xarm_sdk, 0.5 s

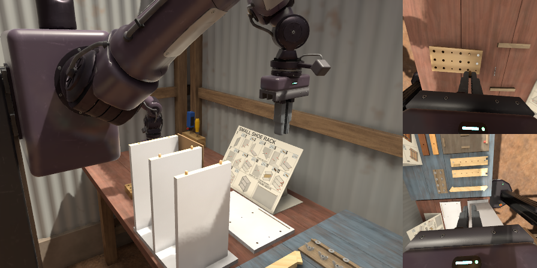R 449 -272 512, 1 -1 -100, -100 -3 -1, 7. L 489 497 136, 1 1 -100, 100 -5 1, 6. Base. Camera -72 -705 711, 54 78 -31, 82 -57 1
right.set_servo_cartesian([448.6, -272.0, 512.1, -179.5, -0.3, -88.5])
right.set_gripper_position(57)
left.set_servo_cartesian([489.4, 496.5, 136.1, 179.4, -0.5, 86.9])
left.set_gripper_position(47)
base.move(0.0, 0.0, 0.0)

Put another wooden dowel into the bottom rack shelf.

right.set_servo_cartesian([449.6, -271.9, 511.8, -179.6, -0.4, -88.5])
right.set_gripper_position(67)
left.set_servo_cartesian([490.4, 496.8, 135.3, 179.5, -0.4, 87.0])
left.set_gripper_position(0)
base.move(-0.2, 0.3, 0.0)
